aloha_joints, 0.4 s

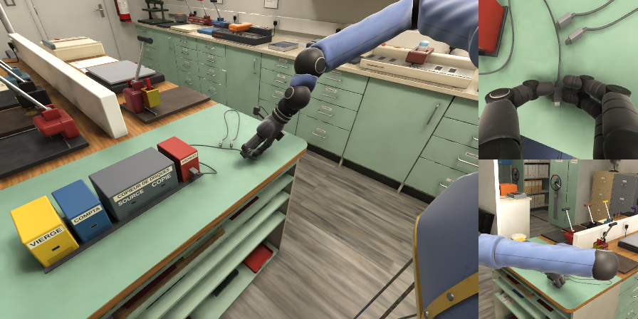R joints 104 75 -123 134 -45 -28 -122, 623 -352 18, 49 17 -85, -13 -95 -27, 13, tips 0 -19 159, 15 16 160, -15 16 160. Torso joints 648. Camera 341 270 512, 36 -71 -61, -89 -46 1
[1.807, 1.313, -2.141, 2.343, -0.794, -0.495, -2.121, 0.08, 0.000, -0.019, 0.159, 0.015, 0.016, 0.160, -0.015, 0.016, 0.160, 0.648]

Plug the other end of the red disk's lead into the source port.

[1.854, 1.120, -2.131, 2.266, -1.064, -0.338, -1.884, 0.08, 0.000, -0.018, 0.160, 0.015, 0.016, 0.160, -0.015, 0.017, 0.159, 0.648]
